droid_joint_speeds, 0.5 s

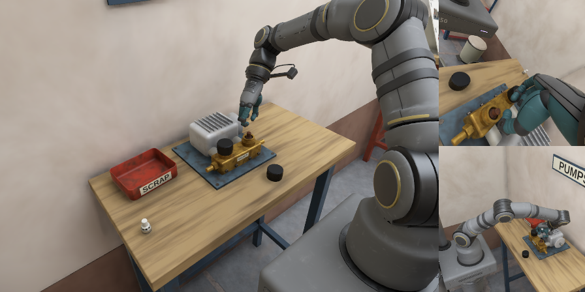R joints 42 46 32 76 11 86 -125, 469 -70 933, -2 5 -100, -31 95 5, 11, tips 14 22 90, 14 55 91, 5 37 62. Torso joints 535. Base. Camera 15 385 1325, 64 -50 -59, -62 -78 -1

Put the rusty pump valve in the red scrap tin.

[-0.01, 0.05, -0.01, 0.02, -0.02, -0.06, -0.02, 0.86, 0.000, 0.003, 0.000, 0.001, 0.003, 0.000, 0.000, -0.001, 0.002, 0.000, 0.000, 0.000, 0.000]
